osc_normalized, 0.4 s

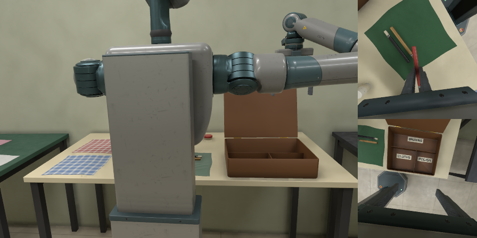R 325 -457 378, 0 0 -100, 0 -100 0, 128. L 549 111 98, 0 1 -100, -89 46 1, 13. Base. Camera -786 -164 535, 96 14 -23, 13 -99 -4

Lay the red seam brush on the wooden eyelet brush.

[0.000, 0.000, 0.000, 0.000, 0.000, 0.000, -1.00, 0.029, -0.340, -0.046, 0.007, -0.007, 0.400, 0.87, 0.000, 0.000, 0.000]
